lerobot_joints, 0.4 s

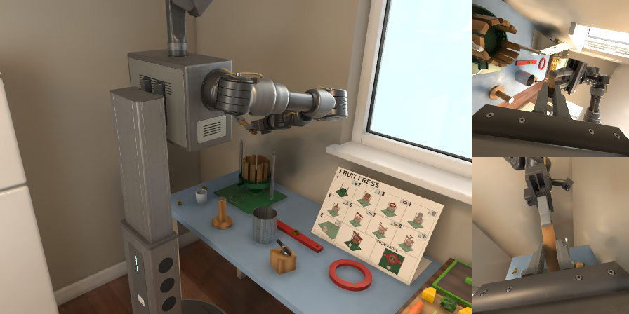R joints 80 19 -112 97 0 8 -106, 500 108 1128, 0 93 -37, 100 0 0, 23. L joints 82 55 -110 103 -12 35 -30, 500 168 1141, -1 -92 -39, 1 -39 92, 11. Torso joints 926. Base. Camera -642 -1034 1667, 62 67 -40, 74 -68 1
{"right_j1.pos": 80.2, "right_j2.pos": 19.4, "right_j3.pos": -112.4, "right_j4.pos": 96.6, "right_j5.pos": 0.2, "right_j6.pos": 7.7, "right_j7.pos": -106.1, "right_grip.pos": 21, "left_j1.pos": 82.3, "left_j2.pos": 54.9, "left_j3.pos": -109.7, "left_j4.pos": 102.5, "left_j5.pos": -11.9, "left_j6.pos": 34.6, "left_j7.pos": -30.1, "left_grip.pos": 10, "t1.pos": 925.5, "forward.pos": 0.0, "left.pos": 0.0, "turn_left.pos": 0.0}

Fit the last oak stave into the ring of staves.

{"right_j1.pos": 80.2, "right_j2.pos": 19.3, "right_j3.pos": -112.4, "right_j4.pos": 96.4, "right_j5.pos": 0.2, "right_j6.pos": 7.8, "right_j7.pos": -106.1, "right_grip.pos": 41, "left_j1.pos": 82.3, "left_j2.pos": 55.0, "left_j3.pos": -109.7, "left_j4.pos": 102.5, "left_j5.pos": -11.8, "left_j6.pos": 34.7, "left_j7.pos": -30.1, "left_grip.pos": 0, "t1.pos": 925.5, "forward.pos": 0.0, "left.pos": 0.0, "turn_left.pos": 0.0}
